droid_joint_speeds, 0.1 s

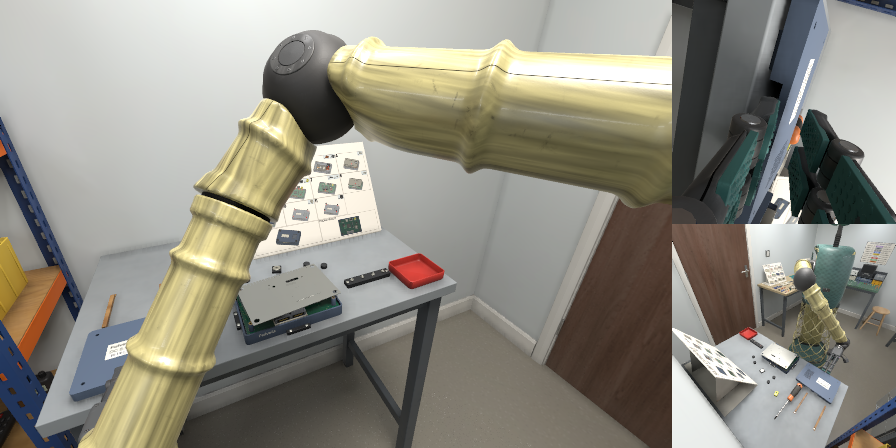R joints 98 -3 42 99 37 99 56, 780 55 32, 87 -41 -26, 23 -11 97, 20. Torso joints 665. Base. Camera 329 110 472, 57 -70 -44, -77 -63 1

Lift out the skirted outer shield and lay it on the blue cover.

[0.03, -0.01, 0.03, 0.07, 0.03, 0.06, 0.01, 0.82, 0.001, 0.000, 0.000, 0.00]
